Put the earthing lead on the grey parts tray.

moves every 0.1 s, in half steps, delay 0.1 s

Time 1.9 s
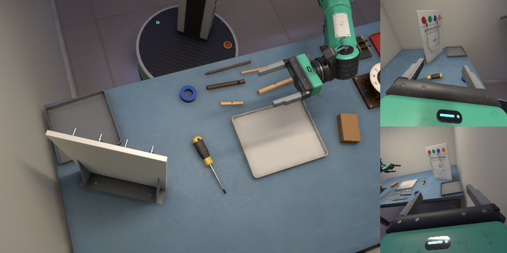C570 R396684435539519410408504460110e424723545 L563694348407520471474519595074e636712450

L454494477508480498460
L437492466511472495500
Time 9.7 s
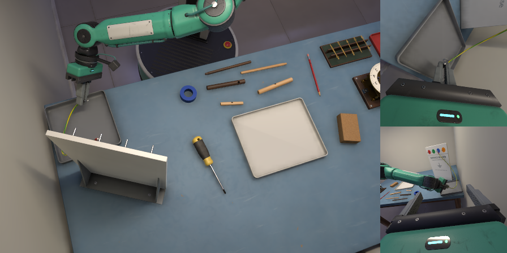C570 R396684435540519410408504460110e425723545 L430746354481568429460429442006e529683402

L502520501502494508500
hold
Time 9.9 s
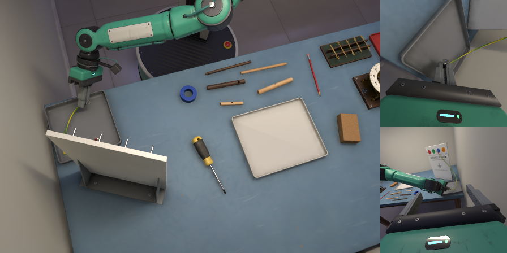C570 R396684435540519410408504460110e425723545 L430750354480568429465428441006e529683403

hold
hold
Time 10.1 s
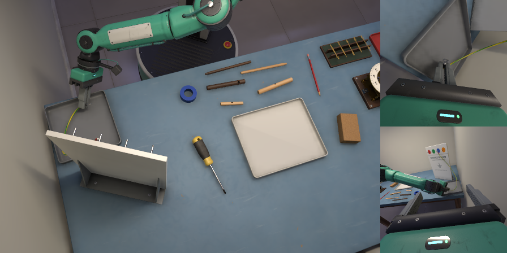C570 R396684435540519410408504460110e425723545 L430751354480568430465428440006e529683403

L502498501
L502498501500500500521
hold
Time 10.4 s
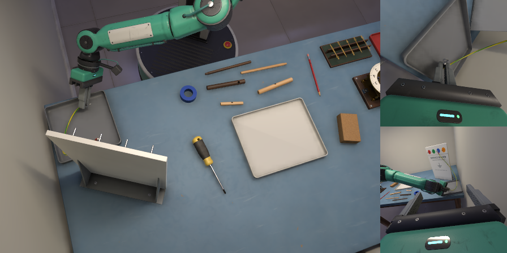C570 R396684435540519410408504460110e425723545 L430751354480568430465428440007e529683403

hold
hold
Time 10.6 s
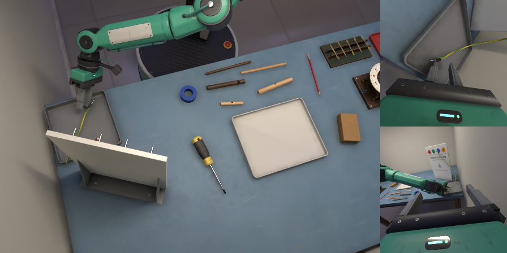C570 R396684435540519410408504460110e425723545 L430751354480568430465428440027e529683403

L505490509499502498500
L509474525499504496500
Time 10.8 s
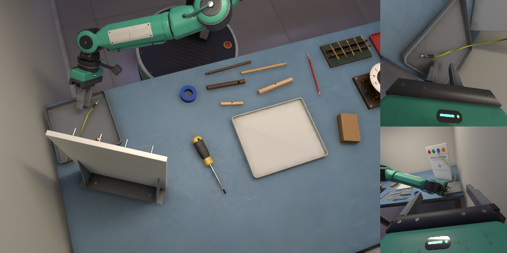C570 R396684435540519410408504460110e425723545 L430750354480568430465428440027e529683403

L518456526495510489540
L527440513493516481540
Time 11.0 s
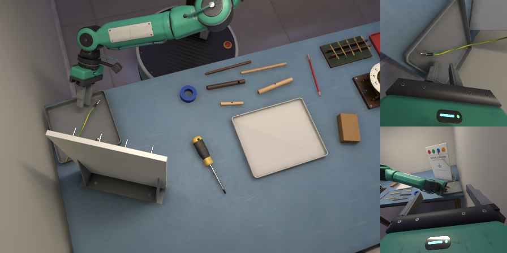C570 R396684435540519410408504460110e425723545 L431747357480568430462428441027e532682400

L532432489491520475533
L533432470490522472500
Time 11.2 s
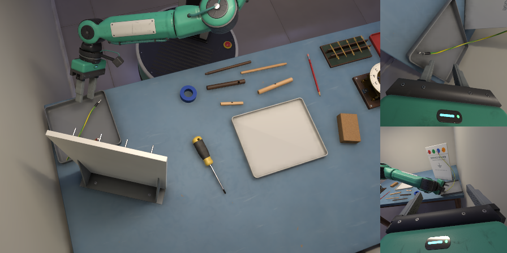C570 R396684435540519410408504460110e425723545 L434741358481568429453430446066e535678396

L534434457488522472500
L535434453488522472500e523440463
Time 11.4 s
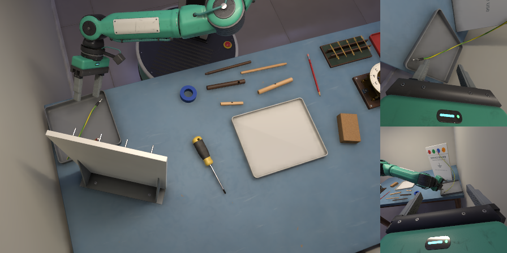C570 R396684435540519410408504460110e425723545 L437734354482567428441434453068e538672392

L535434455490524472500
L535434455490524470500
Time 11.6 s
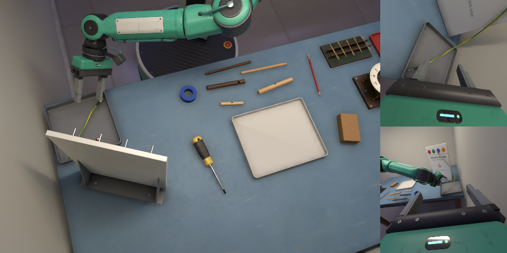C570 R396684435540519410408504460110e425722545 L440727349483565426431438461068e541666387

L535436455490522470500
L533436455490522472500
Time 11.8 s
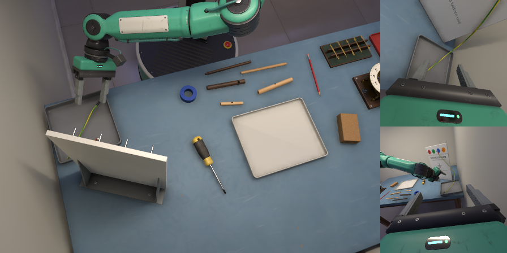C570 R396684435540519410408504460110e425722545 L444721344484565425422446470068e544660384

L533436455490522472500
L535436453488524472500
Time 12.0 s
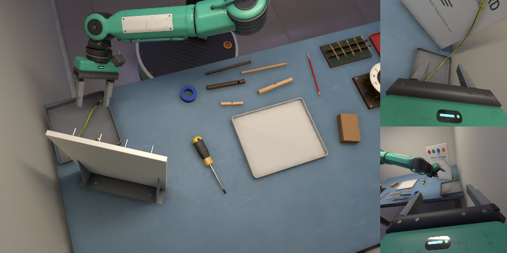C570 R396684435540519410408504460110e425722545 L447714339484564424414453478068e547654382

L533434455488524472500e524438481
L535434455490522472500
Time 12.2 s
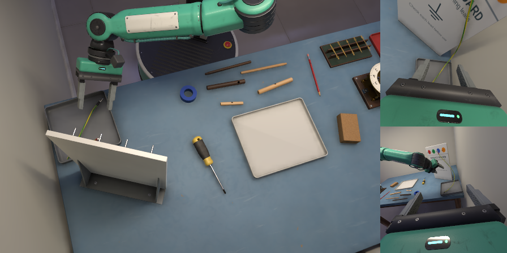C570 R396684435540519410408504460110e425722545 L451708334484562423408462488068e550648380

L533434455490522472500
L535436455490522472500
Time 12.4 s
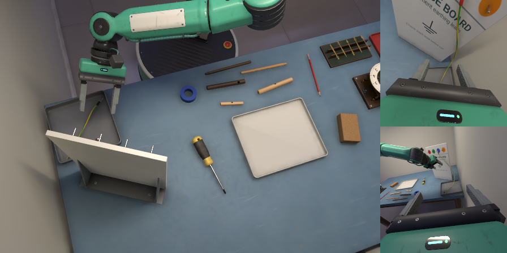C570 R396684435540519410408504460110e425723545 L454701330485561422404472497068e553641378

L533436455488524472500
L533436455488524472500
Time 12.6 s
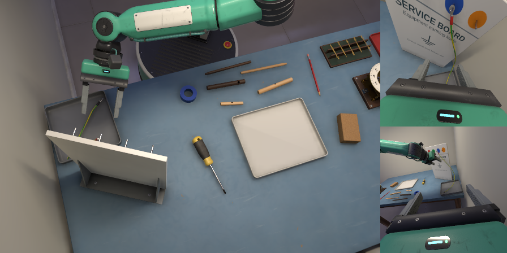C570 R396684435540519410408504460110e425723545 L458694325484560421402482506068e557636377

L529444463491520475500
L524456473493514483500
